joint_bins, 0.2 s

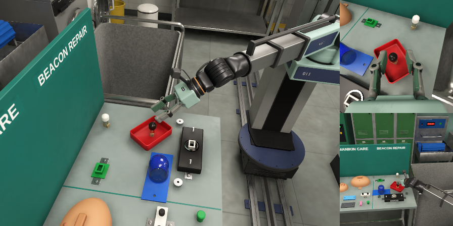R joints 46 92 129 129 -26 -40 -149, 629 -688 94, 35 -76 -55, -91 -42 0, 40. Torso joints 563. Camera 1228 -602 651, -73 -6 -68, -13 99 6

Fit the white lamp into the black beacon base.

137 127 136 136 136 136 115 114 128
